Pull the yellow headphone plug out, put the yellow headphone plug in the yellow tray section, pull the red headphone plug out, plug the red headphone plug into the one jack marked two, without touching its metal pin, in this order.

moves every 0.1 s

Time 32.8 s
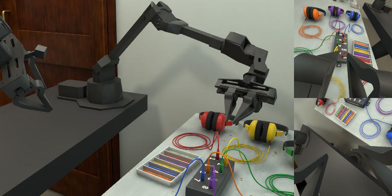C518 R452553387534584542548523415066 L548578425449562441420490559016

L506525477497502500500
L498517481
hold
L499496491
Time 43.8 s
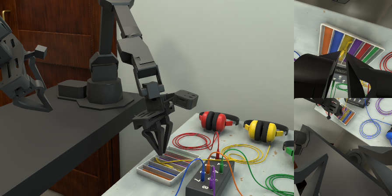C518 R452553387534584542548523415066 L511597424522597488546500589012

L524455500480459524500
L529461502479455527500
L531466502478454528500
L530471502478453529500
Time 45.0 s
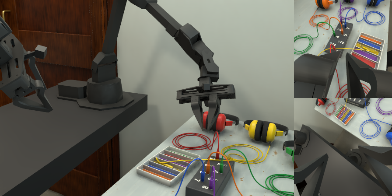C518 R452553387534584542548523415066 L536585429490573432405512528012

L523503493486465523500
L513509488489474517500
L505512485492481512500
L501509488495489507500
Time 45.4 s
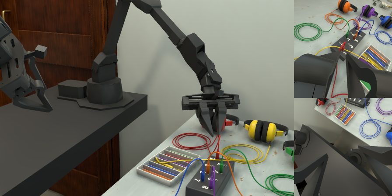C518 R452553387534584542548523415066 L540589427498564423400495498012

hold
hold
hold
L500501486497500499504
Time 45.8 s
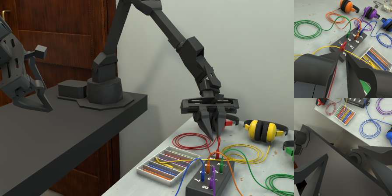C518 R452553387534584542548523415066 L540590425499563422400493496014

L501507476
L501510470497500498500
L502507469
L503503475
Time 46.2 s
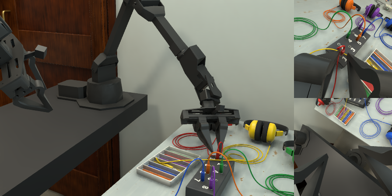C518 R452553387534584542548523415066 L539596419499562422400492496016

L504500480
hold
hold
hold
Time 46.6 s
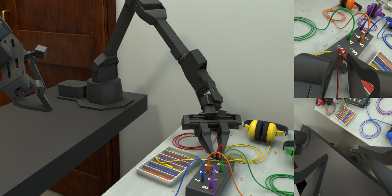C518 R452553387534584542548523415066 L540598416499562422400492495016

hold
L502491493497501498484
hold
hold
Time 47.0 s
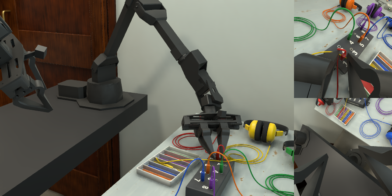C518 R452553387534584542548523415066 L540598416499562421400493495016

hold
hold
hold
hold
hold
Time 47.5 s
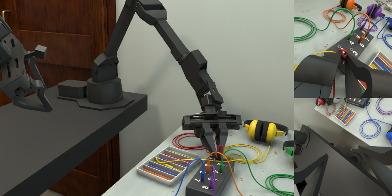C518 R452553387534584542548523415066 L540598416499562421400493495007

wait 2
L502485493497503498500
L503480492496506498500
L503476492495509498500
L503474493495510498500
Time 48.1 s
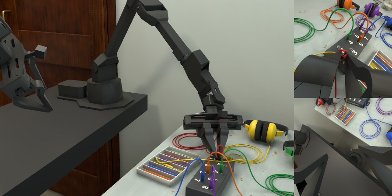C518 R452553387534584542548523415066 L540598416495561421400492501007

L504472493495511498500
L504471493496511498500
L504465495497509498500
L503464497499506498500
